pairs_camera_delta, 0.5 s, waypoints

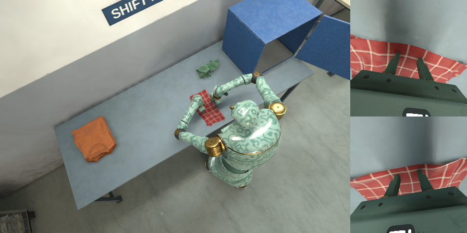R 337 -106 1674, -3 46 89, 48 78 -39, 46. L 223 -59 1667, 24 31 92, -49 -78 39, 46. Base. Camera 1547, -11 -38 -92

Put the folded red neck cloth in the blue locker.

R: position x=+1 y=+2 z=+4 rotation rx=-0.2 ry=+0.2 rz=+0.0 | L: position x=+1 y=+2 z=+4 rotation rx=-0.1 ry=+0.1 rz=+0.0 | base forward=+0 left=+0 turn_left=+0.0
